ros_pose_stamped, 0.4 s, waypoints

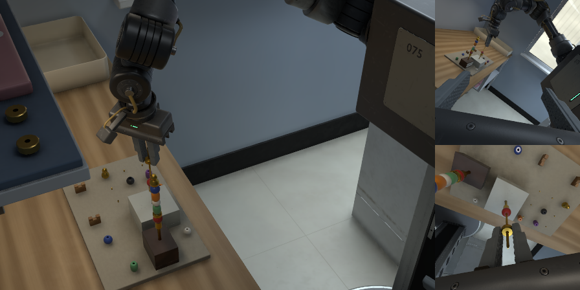R 537 -319 185, -11 -7 -99, 54 -84 0, 16. L 352 246 335, 12 -99 -12, -93 -15 34, 110. Camera 915 523 972, -41 -65 -64, -84 54 0
right_pose: {position: {x: 0.5367, y: -0.3191, z: 0.1854}, orientation: {x: 0.958, y: 0.280, z: -0.064, w: 0.018}}
right_gripper: {position: 0.0161}
left_pose: {position: {x: 0.3517, y: 0.2457, z: 0.3353}, orientation: {x: 0.636, y: -0.393, z: 0.414, w: 0.519}}
left_gripper: {position: 0.1100}

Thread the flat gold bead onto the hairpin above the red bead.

right_pose: {position: {x: 0.5367, y: -0.3187, z: 0.1435}, orientation: {x: 0.958, y: 0.280, z: -0.062, w: 0.018}}
right_gripper: {position: 0.0128}
left_pose: {position: {x: 0.3515, y: 0.2457, z: 0.3353}, orientation: {x: 0.636, y: -0.392, z: 0.414, w: 0.519}}
